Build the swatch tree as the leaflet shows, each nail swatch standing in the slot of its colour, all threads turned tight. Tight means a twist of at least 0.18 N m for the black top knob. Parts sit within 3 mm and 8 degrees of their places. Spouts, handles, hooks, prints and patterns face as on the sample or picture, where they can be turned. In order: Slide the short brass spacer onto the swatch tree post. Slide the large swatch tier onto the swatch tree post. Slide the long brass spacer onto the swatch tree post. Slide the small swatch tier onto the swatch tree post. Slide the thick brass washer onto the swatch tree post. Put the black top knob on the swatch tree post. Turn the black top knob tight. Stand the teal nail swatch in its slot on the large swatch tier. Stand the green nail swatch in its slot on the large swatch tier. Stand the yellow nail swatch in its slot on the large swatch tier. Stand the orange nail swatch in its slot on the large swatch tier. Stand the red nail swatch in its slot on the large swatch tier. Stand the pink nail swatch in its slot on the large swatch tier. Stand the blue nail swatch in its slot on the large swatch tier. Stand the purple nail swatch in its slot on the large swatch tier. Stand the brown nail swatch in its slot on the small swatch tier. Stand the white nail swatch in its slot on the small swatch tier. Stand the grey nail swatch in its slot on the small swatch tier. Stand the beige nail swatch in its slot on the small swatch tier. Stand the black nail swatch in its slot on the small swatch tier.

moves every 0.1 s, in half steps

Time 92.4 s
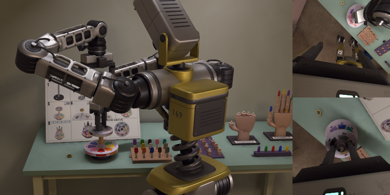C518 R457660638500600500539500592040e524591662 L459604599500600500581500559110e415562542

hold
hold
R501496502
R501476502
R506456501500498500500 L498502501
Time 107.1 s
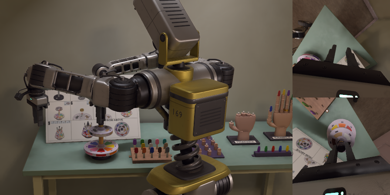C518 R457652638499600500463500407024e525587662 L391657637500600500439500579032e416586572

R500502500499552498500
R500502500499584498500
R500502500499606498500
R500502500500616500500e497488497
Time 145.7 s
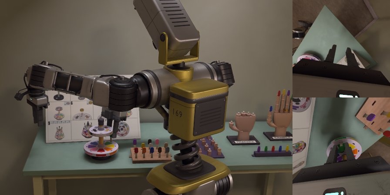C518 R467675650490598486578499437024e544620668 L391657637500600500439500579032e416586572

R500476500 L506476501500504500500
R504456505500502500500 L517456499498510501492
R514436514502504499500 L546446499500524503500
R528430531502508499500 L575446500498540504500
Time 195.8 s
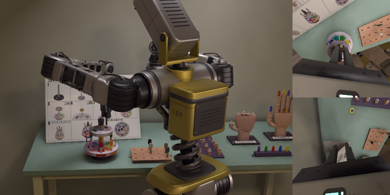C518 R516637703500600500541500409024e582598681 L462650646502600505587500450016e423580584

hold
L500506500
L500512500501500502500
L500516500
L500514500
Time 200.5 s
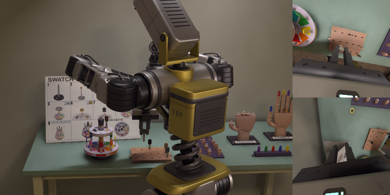C518 R516637703500600500541500409024e582598681 L501663636498598518599500511016e439584601

L409442481
L409444481
L409444481
L411444483
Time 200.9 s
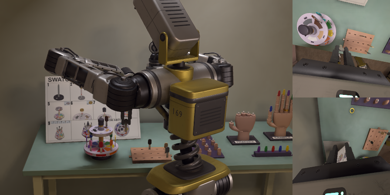C518 R516637703500600500541500409024e582598681 L482650632499598518599499511016e425575584

L411446483
L415458482
L422474484e474490431
L441510489
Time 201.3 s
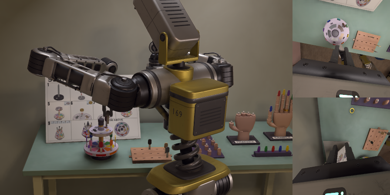C518 R516637703500600500541500409024e582598681 L464641628499598518599499510016e416572567

L461540493
L482548497
L494538499
L500520500
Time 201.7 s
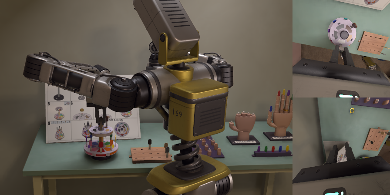C518 R516637703500600500541500409024e582598681 L458649627498598517599500511016e415577564

hold
hold
L500506500
L501512502
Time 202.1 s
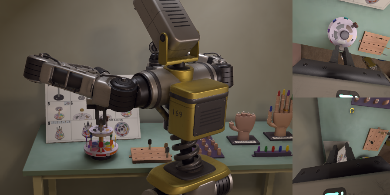C518 R516637703500600500541500409024e582598681 L458651627498598517599500511016e414577564

L501514502
L500514500
L499514498
L500512500
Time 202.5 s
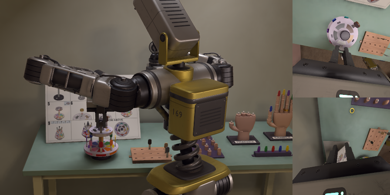C518 R516637703500600500541500409024e582598681 L458654627498598517599500511016e414579565

L500508500
hold
hold
L500504500500500500508
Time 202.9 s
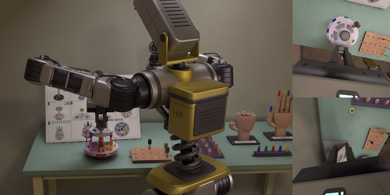C518 R516637703500600500541500409024e582598681 L458654627498598518599500511017e414580565

hold
hold
hold
L500486500
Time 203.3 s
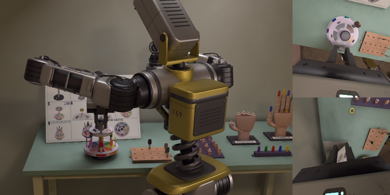C518 R516637703500600500541500409024e582598681 L458655627498598518599500511024e414580565

L500466500
L510452500e504472499
L528452500e510470512
L554474502497500500500e519478539
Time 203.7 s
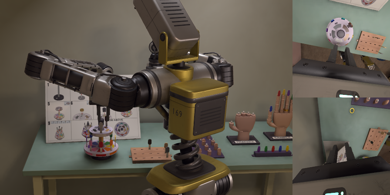C518 R516637703500600500541500409024e582597681 L462645627498598518599500511024e415575565

L582508502494500499500e530492568
L599530504494500499500e545504590
L606538503494500499500
L606540503494500499500
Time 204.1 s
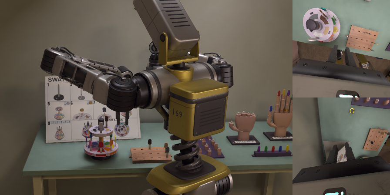C518 R516637703500600500541500409024e582598681 L484651628498599513599500511024e424575583

L606540503494500499500
L606540503496500498500
L608538502496500498500
L606538503495500497500e590528568
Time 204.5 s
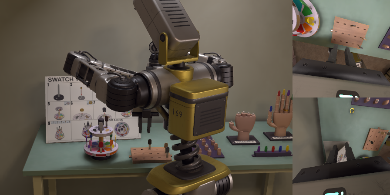C518 R516637703500600500541500409024e582598681 L507660629499600509599500511024e440582601

L606538503494500499500e591530560
L601544503496502498500e586538548
L589552502496502498500
L564556502
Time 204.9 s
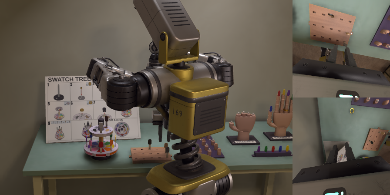C518 R516637703500600500541500409024e582597681 L527670629499600505599500510024e459589612

L531558500
L508552501e510552500
L500542500e495552494
L498528501e496532495
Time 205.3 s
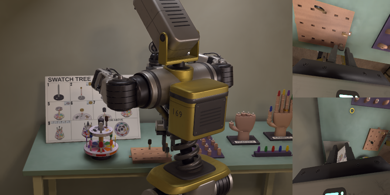C518 R516637703500600500541500409024e582598681 L529681629499600505599500510024e464600613

Le499508498
hold
hold
hold
L499500498500500500490
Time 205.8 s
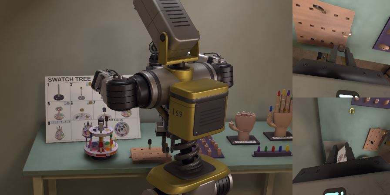C518 R516637703500600500541500409024e582598681 L529681629499600506599500510024e464601612

hold
L500500500
hold
L500492500
L500474500
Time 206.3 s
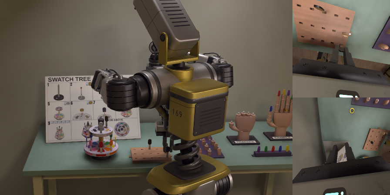C518 R516637703500600500541500409024e582598681 L529680629499600506599500510016e463601612

L497452500
L494432502500498500500
L478422505500494500500
L458416509498490501500
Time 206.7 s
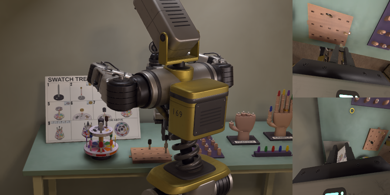C518 R516637703500600500541500409024e582598681 L526665630499600506599500513016e459594612

L438424512498486501500e441452476
L422438515500482500500e431456466
L412448518500480500500e427464459
L404454519500478500500e432472455
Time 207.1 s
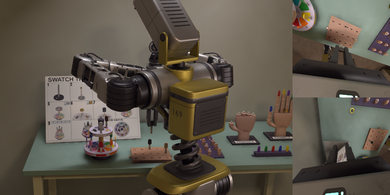C518 R516637703500600500541500409024e582598681 L509652633499600505596500526016e446584605

L404458519498478501500e438474453
L406458518498478501500
L407458519500478500500
L404458519500478500500
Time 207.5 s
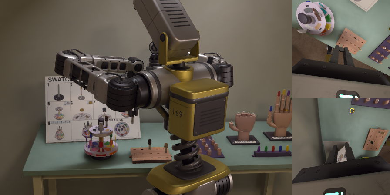C518 R516637703500600500541500409024e582598681 L488643637498600505591500542016e433580594

L404458519500478500500
L407456519500478500500
L404462519498478501500
L402470519498478501500
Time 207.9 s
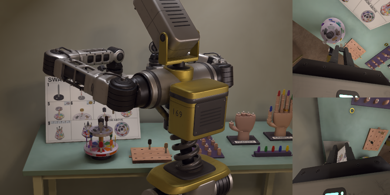C518 R516637703500600500541500409024e582598681 L468634642497600504583500556016e425577584

L406492518500478500500e479498468
L417524516501480502500e482510476
L438554512501486502500e487528487
L465572508500492500500e492536496
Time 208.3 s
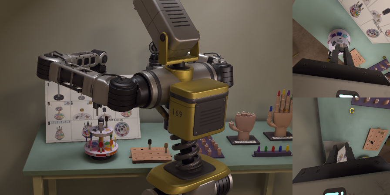C518 R516637703500600500541500409024e582598681 L452641645497600504575500566016e421579579

L485568504e497530503
L496550501
L500528500
L500512500
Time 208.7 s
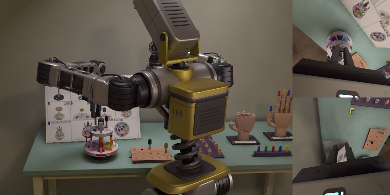C518 R516637703500600500541500409024e582597681 L451650645497600504574500567016e420584579

hold
hold
hold
L500506500501500502500
L500512500
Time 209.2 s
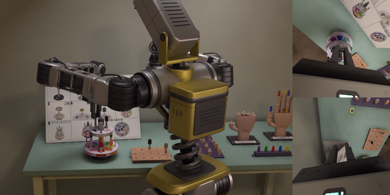C518 R516637703500600500541500409024e582598681 L451651645496600504574500567016e420585579

L502514499
L500514500
L500514500
L500514500
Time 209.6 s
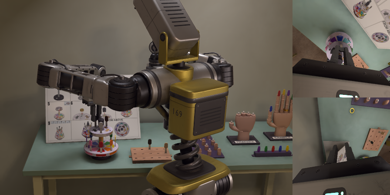C518 R516637703500600500541500409024e582598681 L451654645496600504574500567016e420586579

hold
hold
hold
L500504500500500500508
hold
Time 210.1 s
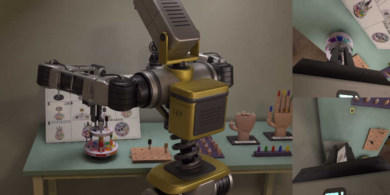C518 R516637703500600500541500409024e582598681 L451654645496600504574500567024e420587579

hold
hold
L500486500
L500466500
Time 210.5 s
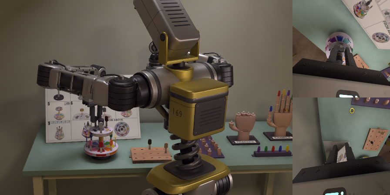C518 R516637703500600500541500409024e582598681 L451654645496600504574500567024e420587579

L507442499500502500500
L522426498500504500500
L547436497501510502500e513462513
L579470495503518503500e520472525
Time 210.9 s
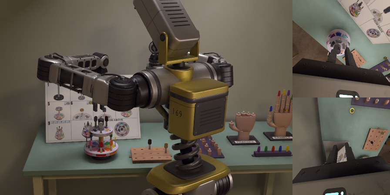C518 R516637703500600500541500409024e582598681 L456640645496600505577500564024e421580580

L599504494503524503500
L606526493503526503500
L606536493504524502500
L607540492504524502500
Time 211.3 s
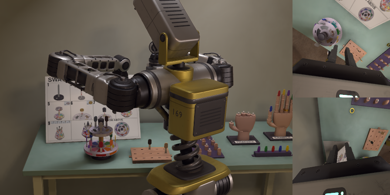C518 R516637703500600500541500409024e582598681 L478644643495599509587501549024e428580590

L607540492504526502500
L607538495506526501500
L606538493504524499500e566518555
L607538492503524500500e572514552
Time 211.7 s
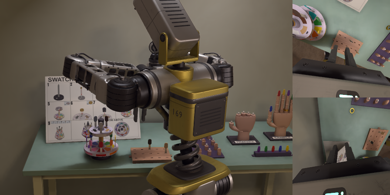C518 R516637703500600500541500409024e582598681 L501653642496599513595500532024e441584602

L606540493504524502500
L604544494506524501500
L590556496504522499500
L567574497503516500500
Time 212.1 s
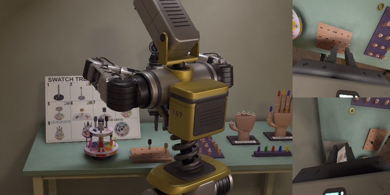C518 R516637703500600500541500409024e582598681 L522663640497599516599501515024e457590611

L542580497502510499500
L519570498502504499500
L504556499
L500542500
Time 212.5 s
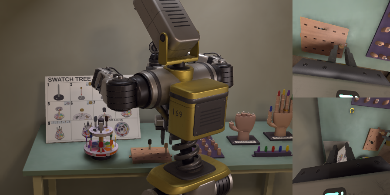C518 R516637703500600500541500409024e582598681 L528678640498599517599500511024e464600613

L498528501
hold
L500502500
hold
hold
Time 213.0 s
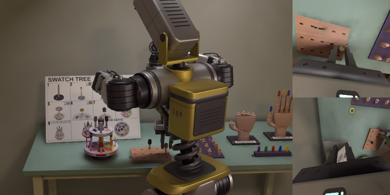C518 R516637703500600500541500409024e582598681 L528681640498599517599500511024e464602612

L500500500500500500490
hold
hold
hold
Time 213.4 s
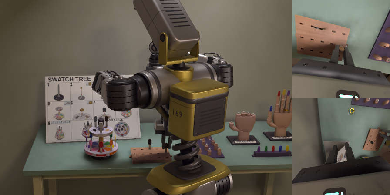C518 R516637703500600500541500409024e582598681 L528681640498599517599500511016e464602612

L500490500
L500472500
L493452501500496500500
L482436500500490500500
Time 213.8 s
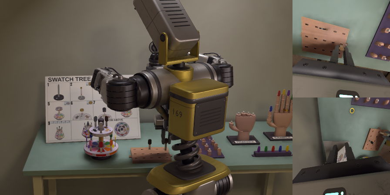C518 R516637703500600500541500409024e582598681 L527674640498598517599500513016e463599612

L457432499500476500500
L429440496500458500500
L407448494500446500500
L398454493500440500500
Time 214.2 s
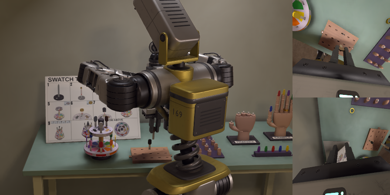C518 R516637703500600500541500409024e582598681 L511661639493598516590500544016e451592608

L398456493500440500500
L398456493498440501500
L398454493498440501500e441470453
L400456492500440500500e447468451
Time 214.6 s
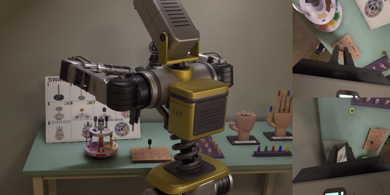C518 R516637703500600500541500409024e582598681 L489651637486598511562500579016e436587598

L403456492500440500500
L407460494498444501500
L421474495498452501500
L439500496500464500500
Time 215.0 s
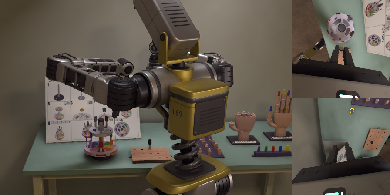C518 R516637703500600500541500409024e582598681 L471645636484599505527500596016e426582588

L462520498500478500500
L484530500
L497526500
L502514499501500502500
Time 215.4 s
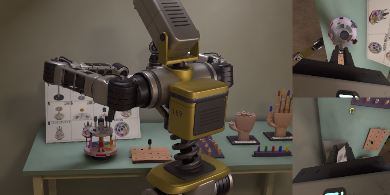C518 R516637703500600500541500409024e582597681 L467650635483599503521500598016e424585585

hold
L501500502500500500500
hold
hold
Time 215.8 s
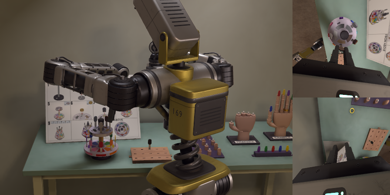C518 R516637703500600500541500409024e582597681 L468650636483598504521500598016e424585586

L500506500
L500512500
L500516500
L502514499
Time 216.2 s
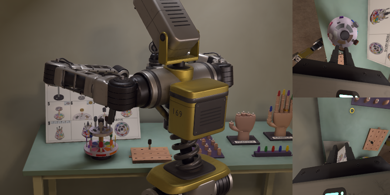C518 R516637703500600500541500409024e582597681 L468653636483598504521500598016e424586586

L500514500
L500512500
L500508500
hold
hold
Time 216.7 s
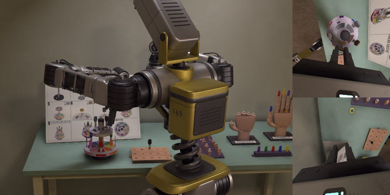C518 R516637703500600500541500409024e582597681 L468654636483598504521500598016e424588586

L500504500500500500508
hold
hold
hold
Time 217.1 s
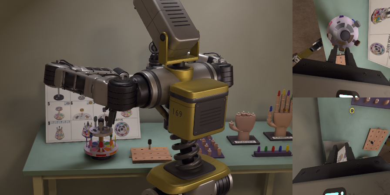C518 R516637703500600500541500409024e582598681 L468655636483598504521500598024e424588586

L500488500
L500470500e502476499
L504456502500504500500
L513452503499510498500
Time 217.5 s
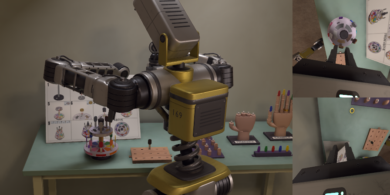C518 R516637703500600500541500409024e582598681 L468648636483598504523500597024e425584586

L526468507499522498500
L543498514499536496500
L561524520498550494500
L567538522496556495500
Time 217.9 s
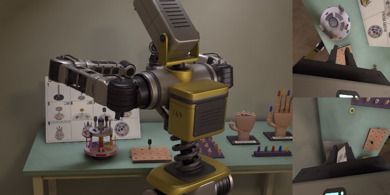C518 R516637703500600500541500409024e582598681 L479649639488599507550500587024e428584590

L570544522496560495500
L572544521496560495500e537526539
L572544521496560495500e542522541
L572544521496560495500
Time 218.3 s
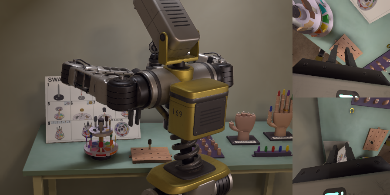C518 R516637703500600500541500409024e582598681 L494658644494600508583500556024e437590599

L571544520496560498500
L569542521496560498500
L561546517496554498500
L547554513496540498500
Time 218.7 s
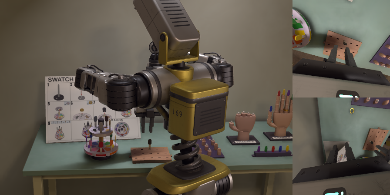C518 R516637703500600500541500409024e582598681 L508668648498600506598501518024e448597606

L529558507499526498500
L511554504
L501546502e508520501
L500536500500500500500
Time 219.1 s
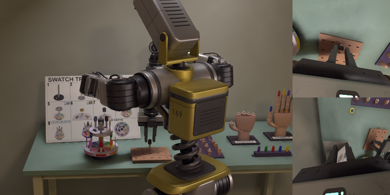C518 R516637703500600500541500409024e582598681 L510679648499600505599500511024e453603608

L500524500
L500510500
hold
hold
